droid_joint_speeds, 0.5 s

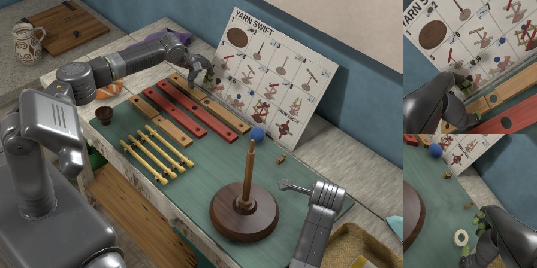R joints 56 35 -35 80 52 -73 -1, 625 -252 50, 0 -1 -100, 92 40 0, 31, tips 16 15 107, 16 78 108, 7 44 74, -10 40 66, -22 39 59. L joints 88 31 -81 42 75 -52 12, 733 321 72, 0 0 -100, -100 2 0, 44, tips 15 -17 124, 24 -77 125, 7 -76 125, -10 -40 66, -21 -39 59. Torso joints 239. Base. Camera -108 -576 1119, 48 50 -72, 73 -69 0

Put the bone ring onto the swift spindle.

[-0.10, -0.02, -0.01, -0.04, -0.03, 0.12, -0.03, 0.68, 0.000, 0.000, 0.000, 0.000, 0.000, 0.000, 0.000, 0.000, 0.000, 0.000, 0.000, 0.000, 0.000, 0.000, 0.000, 0.00, 0.00, 0.00, -0.01, 0.00, 0.00, 0.00, 0.54, 0.000, 0.000, 0.000, 0.000, 0.000, 0.000, 0.000, 0.000, 0.000, 0.000, 0.000, 0.000, 0.000, 0.000, 0.000, 0.000, 0.000, 0.000, 0.000]
